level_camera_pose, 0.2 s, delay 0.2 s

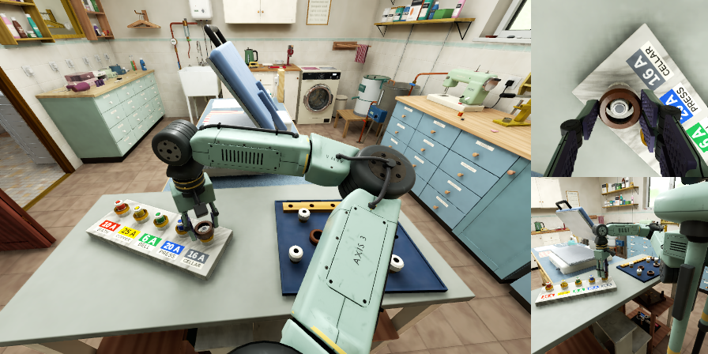R -165 413 331, 0 100 0, -87 0 -49, 49. Base. Camera 502, 0 60 80, 100 0 0
R459603333500600500413500451049 B500500500

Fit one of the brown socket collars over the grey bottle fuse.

R459605333500600500413500451045
